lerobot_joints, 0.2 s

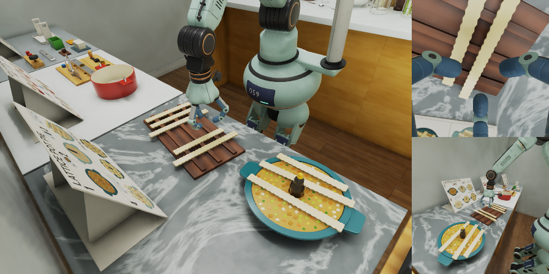R joints -10 25 108 -1 40 -64, 450 81 113, -1 1 -100, 27 96 1, 44, tips 0 -30 132, 26 15 133, -26 15 133. Torso joints 286. Base. Camera 872 581 597, -49 -59 -64, -73 68 -7
{"j1.pos": -9.6, "j2.pos": 25.4, "j3.pos": 108.2, "j4.pos": -1.0, "j5.pos": 39.7, "j6.pos": -63.9, "grip.pos": 31, "thumb_x.pos": 0.0, "thumb_y.pos": -30.1, "thumb_z.pos": 132.2, "index_x.pos": 26.1, "index_y.pos": 14.9, "index_z.pos": 132.8, "middle_x.pos": -26.3, "middle_y.pos": 15.4, "middle_z.pos": 132.6, "t1.pos": 286.0, "forward.pos": 0.0, "left.pos": 0.0, "turn_left.pos": 0.0}

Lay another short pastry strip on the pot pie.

{"j1.pos": -7.2, "j2.pos": 30.2, "j3.pos": 108.5, "j4.pos": -1.4, "j5.pos": 34.4, "j6.pos": -71.5, "grip.pos": 31, "thumb_x.pos": 0.0, "thumb_y.pos": -30.0, "thumb_z.pos": 132.1, "index_x.pos": 25.9, "index_y.pos": 14.7, "index_z.pos": 132.7, "middle_x.pos": -26.4, "middle_y.pos": 15.4, "middle_z.pos": 132.6, "t1.pos": 286.0, "forward.pos": -0.2, "left.pos": -0.2, "turn_left.pos": 0.0}
